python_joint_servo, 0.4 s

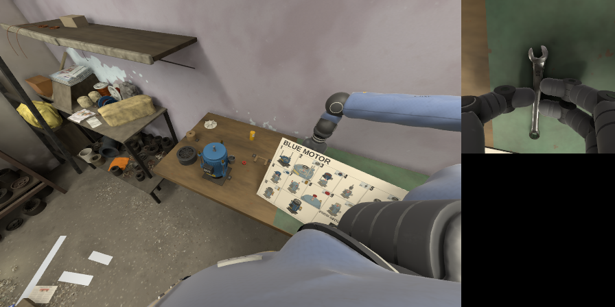R joints 113 87 -132 119 -73 -8 -106, 493 -600 12, 1 0 -100, -70 -72 -1, 4, tips 0 -15 159, 15 12 161, -15 11 161. Torso joints 746. Base. Head -20 49. Camera 127 -36 709, 62 -22 -76, -34 -94 -1
arm.servo_j([1.978, 1.516, -2.300, 2.075, -1.271, -0.143, -1.843])
arm.gripper.move(0.004)
arm.move_thumb(0.000, -0.015, 0.159)
arm.move_index(0.015, 0.012, 0.161)
arm.move_middle(-0.015, 0.011, 0.161)
torso.move(0.746)
base.move(0.000, 0.000, 0.000)
head.move(-0.345, 0.855)

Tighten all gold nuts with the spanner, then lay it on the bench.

arm.servo_j([1.970, 1.517, -2.302, 2.078, -1.261, -0.150, -1.842])
arm.gripper.move(0.000)
arm.move_thumb(0.000, -0.010, 0.155)
arm.move_index(0.015, 0.008, 0.159)
arm.move_middle(-0.015, 0.010, 0.160)
head.move(-0.343, 0.853)
